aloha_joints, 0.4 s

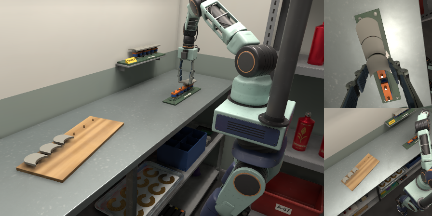R joints 25 57 -33 70 31 61 30, 484 -421 91, 0 0 -100, -100 0 0, 55. Torso joints 418. Base. Camera -156 963 531, 46 -80 -38, -86 -51 6
[0.433, 0.998, -0.574, 1.228, 0.545, 1.067, 0.516, 0.40, 0.418, 0.000, 0.000, 0.000]

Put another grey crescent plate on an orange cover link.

[0.435, 1.007, -0.570, 1.226, 0.547, 1.059, 0.515, 0.32, 0.418, 0.000, 0.000, 0.000]
